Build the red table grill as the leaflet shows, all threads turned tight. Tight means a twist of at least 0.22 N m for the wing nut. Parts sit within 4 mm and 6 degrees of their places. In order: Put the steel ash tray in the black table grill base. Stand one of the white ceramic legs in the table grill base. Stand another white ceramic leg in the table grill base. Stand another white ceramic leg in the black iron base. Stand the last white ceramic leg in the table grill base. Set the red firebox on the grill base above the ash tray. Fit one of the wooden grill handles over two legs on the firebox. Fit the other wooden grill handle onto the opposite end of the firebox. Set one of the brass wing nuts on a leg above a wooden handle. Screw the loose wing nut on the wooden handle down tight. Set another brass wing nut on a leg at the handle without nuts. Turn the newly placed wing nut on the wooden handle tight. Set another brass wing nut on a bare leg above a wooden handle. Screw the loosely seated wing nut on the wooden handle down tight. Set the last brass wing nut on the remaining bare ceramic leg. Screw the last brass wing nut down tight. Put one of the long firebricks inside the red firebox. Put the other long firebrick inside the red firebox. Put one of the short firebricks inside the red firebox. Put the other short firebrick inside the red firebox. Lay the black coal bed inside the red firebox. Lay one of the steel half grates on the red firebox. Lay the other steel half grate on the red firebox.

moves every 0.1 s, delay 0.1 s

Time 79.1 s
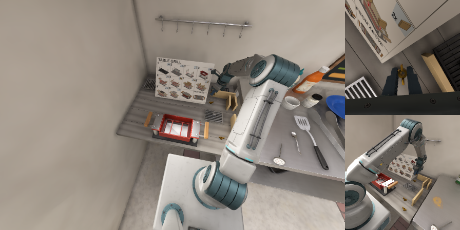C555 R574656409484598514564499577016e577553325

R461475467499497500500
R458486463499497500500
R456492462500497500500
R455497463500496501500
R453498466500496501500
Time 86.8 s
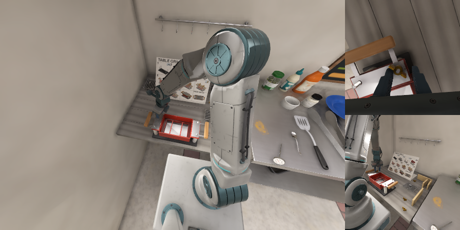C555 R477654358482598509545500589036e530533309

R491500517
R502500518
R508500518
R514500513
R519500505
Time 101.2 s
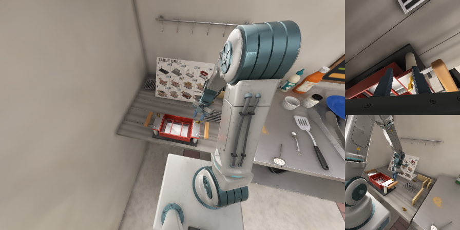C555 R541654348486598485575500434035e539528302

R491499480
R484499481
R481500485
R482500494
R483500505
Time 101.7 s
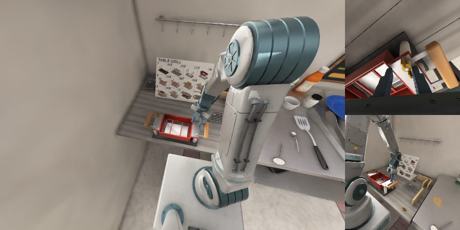C555 R535654341487598485576500435036e537526297

R485500512
R490500516
R498500519e494506511
R509500520
R516500519
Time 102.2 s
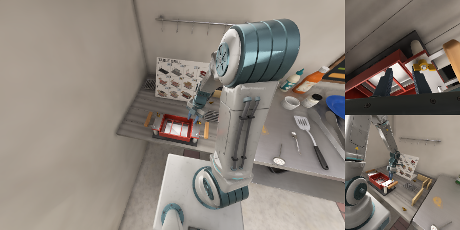C555 R532654348487598484576500434036e534528302

R519500515
R519500506
R517500495
R515500488
R510500484
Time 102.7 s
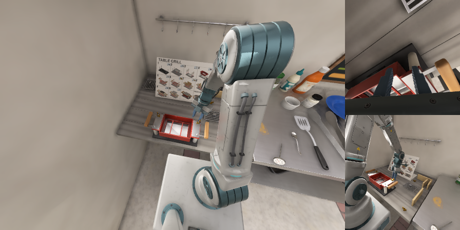C555 R540654349486598485575500434035e538529303

R502500481
R492499480
R484499481
R481500485
R481500494
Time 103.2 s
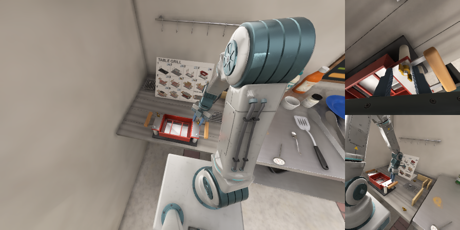C555 R537654341487598485576500435036e537526297

R483500505
R484500512
R490500516
R498500519
R510500520
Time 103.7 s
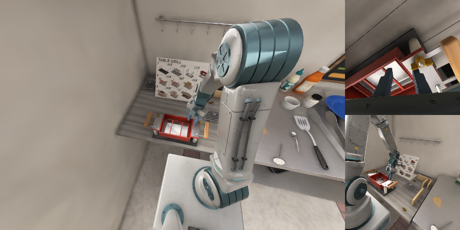C555 R531654346487598484576500434036e535528300

R516500519
R519500515
R518500506
R517500494
R515500488
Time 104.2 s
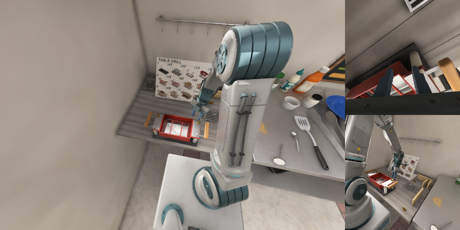C555 R539654351486598484576500434035e537529304

R510500484
R503500483
R494500483
R491500486
R496500489
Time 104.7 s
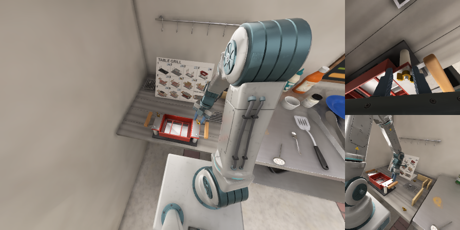C555 R539654343487598485576500435036e538527299

R502499495
R504500499
R502500500
hold
hold
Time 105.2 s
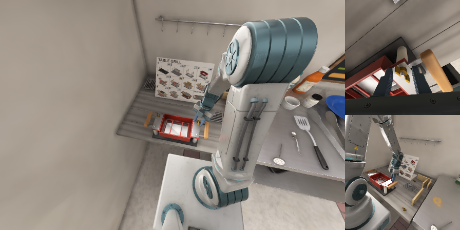C555 R540654342486598484576500435036e539527298

R500500500500500500464
hold
hold
hold
R500500500500501500500
R500500500500510500500
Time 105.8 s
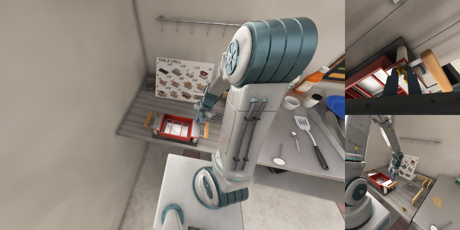C555 R540654342486598484575500434015e538527298

R500500500500523500500
R500500501500532500500
R500500501500535500500
R500500501500536500500
R501500501500536500500
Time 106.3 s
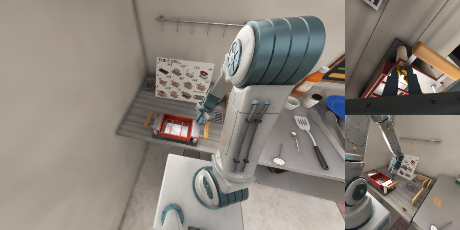C555 R540654342481598493535500406015e539525296

R501500501500536500500
R501500501500535500500
R501500500500529500500
R500500500500499500500
hold
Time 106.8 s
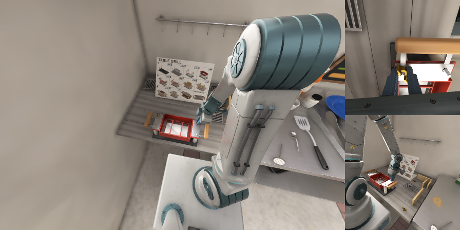C555 R540654342480598501493500400015e539524293

hold
hold
hold
R500500500500498500514
hold
hold
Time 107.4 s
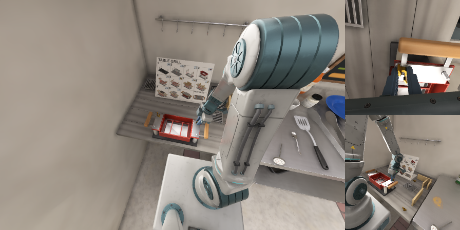C555 R540654342479598499501499400029e539525294

hold
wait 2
R501487501
R503477505500501500507
R513481521501503498500
R523496537500504497500
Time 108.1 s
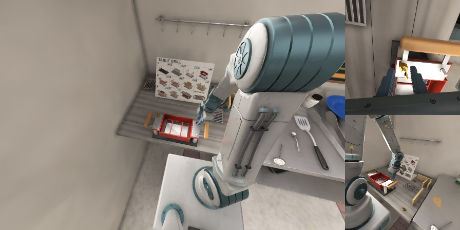C555 R541648344480598500500500400036e539523290

R530510549499505496500
R531516549499505496500
R531518548500505495500
R531519548500506495500
R531520549500506495500
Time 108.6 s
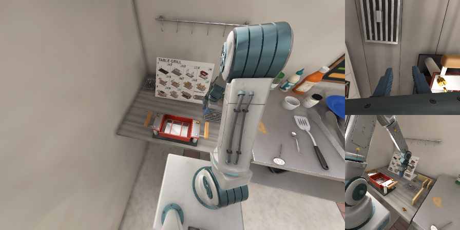C555 R555653367487599500492499400036e538534312

R531521548500506495500
R531521548500506495500
R530521547500506495500
R530520547500506495500
R528519545500505495500
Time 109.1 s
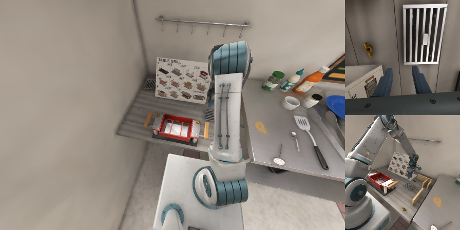C555 R570664391495600500482499402036e540552332

R523516536500504496500
R516512526
R509505513
hold
R500500501
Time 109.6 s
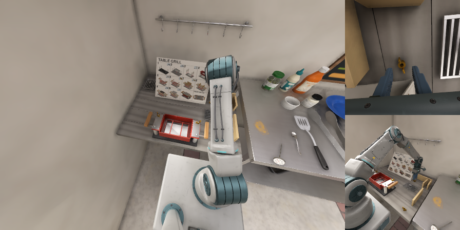C555 R579670405500600499477499403036e543563340

R499500500
hold
R500506499500501500500
R500517500
R500525500500501500500
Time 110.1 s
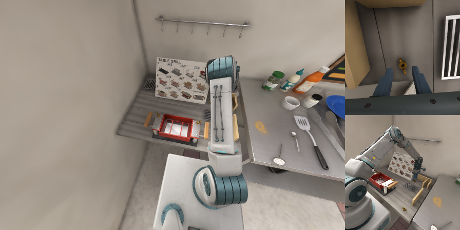C555 R579671405500600500476500403036e544565341

R500524500
R500516499
hold
R500502500
hold
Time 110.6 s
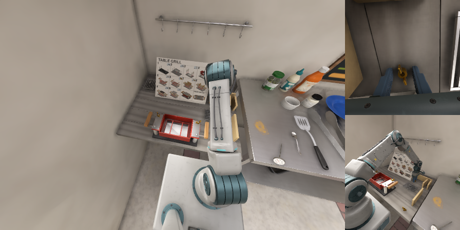C555 R579680405500600500476500403036e544569343

R500500500500500500464
hold
hold
hold
hold
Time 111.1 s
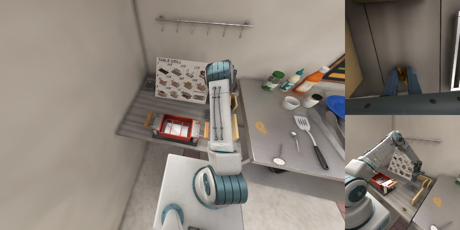C555 R579680405500600500476500403015e544569343

hold
R499487499
R497473498
R490460494
R481457488
R469460480
R460466474e470466471
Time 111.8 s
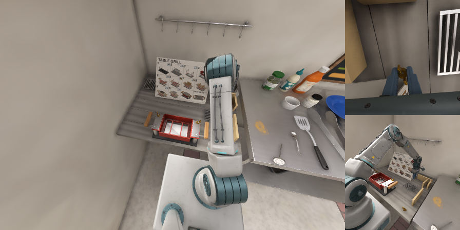C555 R574664401500600500476500403015e538555334

R455475470
R452482469499499500500
R451487467499492500500
R450490467500483500500
R449492467500475500500
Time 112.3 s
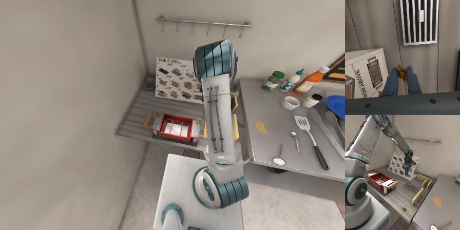C555 R551654386500600500483500402015e526541318

R449493467500470500500
R450493467499467500500
R450492468500466500500
R451492469500465500500
R452493469500465500500
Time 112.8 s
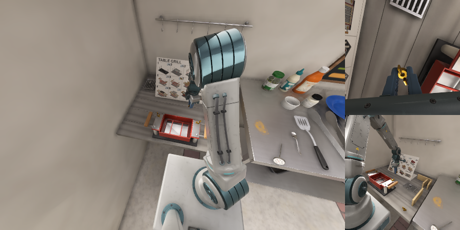C555 R526650370500600501536500407015e522532303

R454494469499465500500
R454493470500465500500
R453493470500465500500
R453493469500466500500
R452494468500466500500
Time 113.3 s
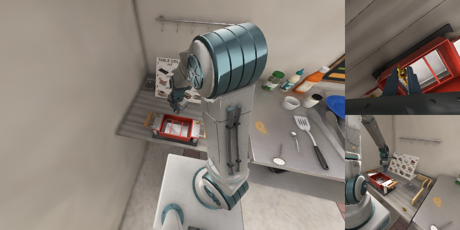C555 R502647354500600500583500444015e520527292

R451495467500466500500
R450497467499467500500
R452500469499471500500
R462505476500477500500
R474508483500484501500
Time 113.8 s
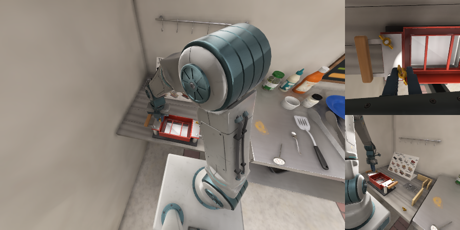C555 R479646338501600500600499496015e516527287

R487507492500492501500
R496503497
hold
hold
hold
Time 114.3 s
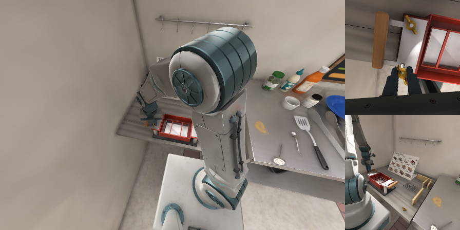C555 R474648335500600500600500506015e515527287

R500501501
R500503501
R500505501
R501506500499499499500
R501507500
R500507500
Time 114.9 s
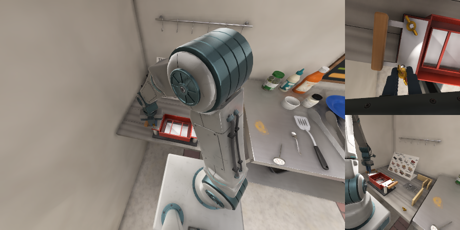C555 R474650335501600500600499507015e513528289

R500506500
R500505500
R500506500
R500506500
hold
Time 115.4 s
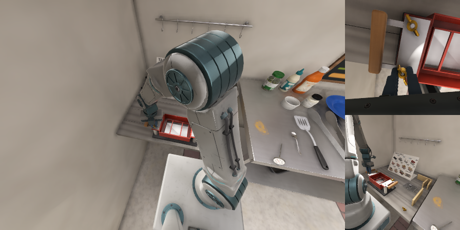C555 R474653335501600499600499507015e511530291

R500501500501500501500
hold
hold
R500500500500500500521
hold
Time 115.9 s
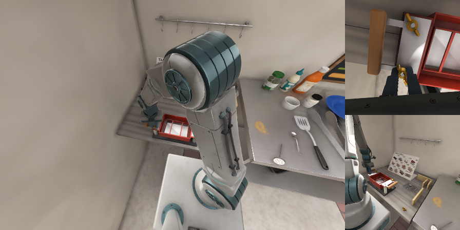C555 R474654335500600500600500507018e512529291

hold
hold
R501500501
R503501506
R506503511
R508503514
